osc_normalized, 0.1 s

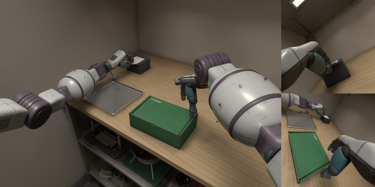R 813 -82 149, 1 0 -100, 76 65 0, 90, tips 21 3 154, 30 113 154, 6 113 155. L 1089 451 88, 82 -2 -58, -58 2 -82, 5, tips 22 -43 153, 30 -69 155, 6 -69 155. Base. Camera 188 -345 660, 64 52 -56, 60 -80 -5

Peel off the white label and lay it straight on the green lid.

[0.000, 0.000, 0.000, 0.000, 0.000, 0.000, -0.52, 0.000, 0.000, 0.000, 0.000, 0.000, 0.000, 0.000, 0.000, 0.000, 0.000, 0.000, 0.000, 0.000, 0.000, 0.000, 1.00, 0.000, -0.014, 0.000, 0.000, 0.000, 0.000, 0.000, 0.000, 0.000, 0.000, 0.000, 0.000]
